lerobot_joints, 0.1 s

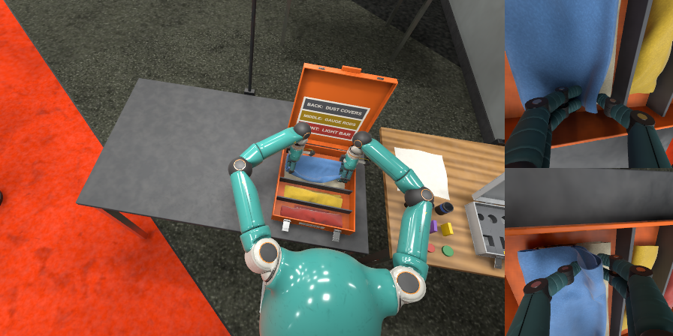R joints 120 44 -71 72 103 -103 -123, 555 -77 43, -23 0 -97, -97 -1 23, 20, tips 0 -19 146, 12 18 147, -12 18 147. L joints 116 57 -70 82 -76 103 -127, 548 163 41, -23 -1 -97, -97 -2 23, 20, tips 0 19 145, 12 -18 147, -12 -18 146. Torso joints 317. Base. Camera -53 285 1124, 46 5 -89, 19 -98 5
{"right_j1.pos": 119.5, "right_j2.pos": 44.0, "right_j3.pos": -70.5, "right_j4.pos": 72.5, "right_j5.pos": 103.2, "right_j6.pos": -103.4, "right_j7.pos": -123.5, "right_grip.pos": 16, "right_thumb_x.pos": 0.0, "right_thumb_y.pos": -19.1, "right_thumb_z.pos": 145.5, "right_index_x.pos": 11.5, "right_index_y.pos": 18.2, "right_index_z.pos": 146.6, "right_middle_x.pos": -11.5, "right_middle_y.pos": 18.4, "right_middle_z.pos": 146.8, "left_j1.pos": 115.9, "left_j2.pos": 57.3, "left_j3.pos": -69.9, "left_j4.pos": 81.6, "left_j5.pos": -76.0, "left_j6.pos": 102.9, "left_j7.pos": -126.6, "left_grip.pos": 16, "left_thumb_x.pos": 0.0, "left_thumb_y.pos": 19.3, "left_thumb_z.pos": 145.2, "left_index_x.pos": 11.5, "left_index_y.pos": -18.1, "left_index_z.pos": 146.5, "left_middle_x.pos": -11.5, "left_middle_y.pos": -18.2, "left_middle_z.pos": 146.5, "t1.pos": 317.1, "forward.pos": 0.0, "left.pos": 0.0, "turn_left.pos": 0.0}

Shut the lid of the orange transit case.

{"right_j1.pos": 119.6, "right_j2.pos": 44.0, "right_j3.pos": -70.3, "right_j4.pos": 72.5, "right_j5.pos": 103.7, "right_j6.pos": -103.8, "right_j7.pos": -123.8, "right_grip.pos": 16, "right_thumb_x.pos": 0.0, "right_thumb_y.pos": -19.6, "right_thumb_z.pos": 145.9, "right_index_x.pos": 11.5, "right_index_y.pos": 18.7, "right_index_z.pos": 146.9, "right_middle_x.pos": -11.5, "right_middle_y.pos": 18.2, "right_middle_z.pos": 146.8, "left_j1.pos": 115.8, "left_j2.pos": 57.4, "left_j3.pos": -69.7, "left_j4.pos": 81.5, "left_j5.pos": -75.4, "left_j6.pos": 103.2, "left_j7.pos": -126.7, "left_grip.pos": 16, "left_thumb_x.pos": 0.0, "left_thumb_y.pos": 19.9, "left_thumb_z.pos": 145.0, "left_index_x.pos": 11.5, "left_index_y.pos": -18.7, "left_index_z.pos": 146.2, "left_middle_x.pos": -11.5, "left_middle_y.pos": -18.2, "left_middle_z.pos": 146.4, "t1.pos": 317.1, "forward.pos": 0.1, "left.pos": -0.1, "turn_left.pos": 0.0}
